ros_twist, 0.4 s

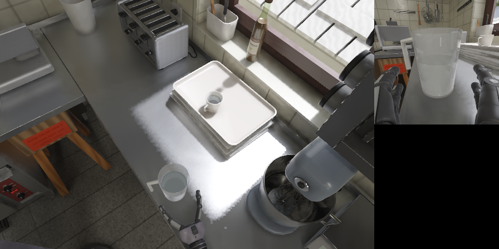R 370 -513 64, 85 52 0, 52 -85 0, 126, tips 18 -74 147, 18 74 147, -18 74 147, -18 -74 147. Camera 113 -565 1025, 53 7 -84, 15 -99 1

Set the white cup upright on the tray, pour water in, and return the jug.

twist: {linear: {x: -0.122, y: -0.041, z: 0.000}, angular: {x: 0.00, y: 0.00, z: -0.23}}
gripper: {position: 0.126}
thumb: {thumb_x: 0.000, thumb_y: 0.000, thumb_z: 0.000}
index: {index_x: 0.000, index_y: 0.000, index_z: 0.000}
middle: {middle_x: 0.000, middle_y: 0.000, middle_z: 0.000}
ring: {ring_x: 0.000, ring_y: 0.000, ring_z: 0.000}
